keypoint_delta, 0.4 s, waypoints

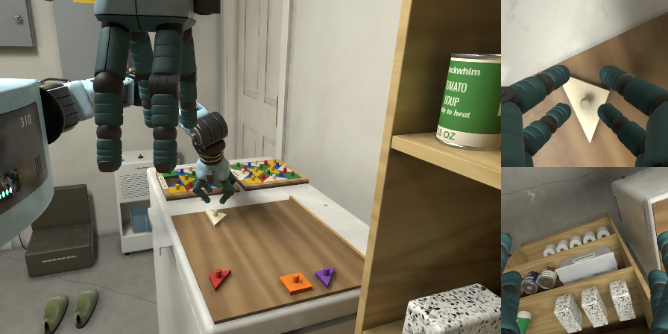R -76 75 306, 0 100 0, -3 0 100, 112, tips 19 -66 131, 19 66 131, -19 66 131, -19 -66 131. L -83 397 927, 3 90 43, 100 0 -7, 23, tips 19 19 131, 19 -19 131, -19 -20 131, -19 20 131. Base. Camera 473, 1 32 95, 100 -2 0

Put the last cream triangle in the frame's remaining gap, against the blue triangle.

R500500500500500500500500500 L500532500501501499501501499t500500500i500500500m500501500r500500500 B500500500
